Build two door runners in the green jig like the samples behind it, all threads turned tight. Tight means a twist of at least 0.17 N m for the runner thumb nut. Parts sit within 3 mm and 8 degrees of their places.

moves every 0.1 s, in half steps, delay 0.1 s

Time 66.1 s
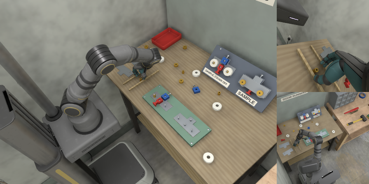C550 R468709448500600500422500563036t513515604i518564605m503564605e449616386

R500500500
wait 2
R500502500t500504500i500496500m500496500
R500506500
R500510500i500496500m500496500
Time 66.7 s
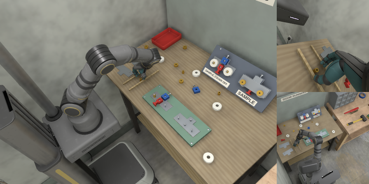C550 R468709448500600500422500563034t513516604i518563605m503563605e449616386

R502514501t500504500m500499500
R503514499t500501500m500499500
R503514499t500503500i500498500m500499500
R501514498t500499500i500499500
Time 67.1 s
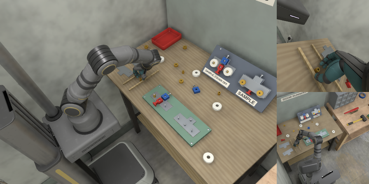C550 R468711448500600500422500563027t513520604i518560605m503560605e450617386

R500514500t500505499i500496499m500498499
R500512500t500499500i500501500m500500501
R500510500t500498501
R500500500i500502501m500501501
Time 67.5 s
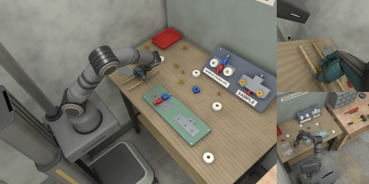C550 R468713448501600500423500563023t513521604i518557605m503558605e450618386

hold
Rt500498501
hold
Rt500497501
hold
R502500501
R500496500
R500490500499498502500
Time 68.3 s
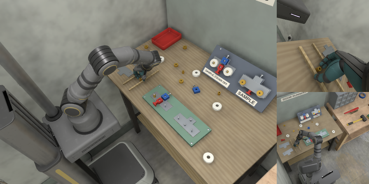C550 R468712448501600500422500563028t513518605i518559606m503559606e450618386

R500482500499490502500
R500480500500476500500t500501500
R500484500500450500500t500502500
R499488502500422500500t500502499
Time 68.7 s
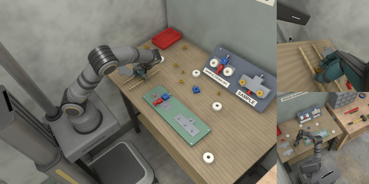C550 R468710448500600500419500559029t513518605i518559606m503559606e450617387

R501494503499396502500
R501498504497380501500
R499500502498378499500
R499500502498386499500
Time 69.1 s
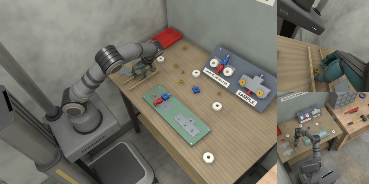C550 R468709448500600500401500511027t513520604i518559606m503559606e454624393

R499500502498412499500
R499500502498440499500
R500500500500468500500
hold
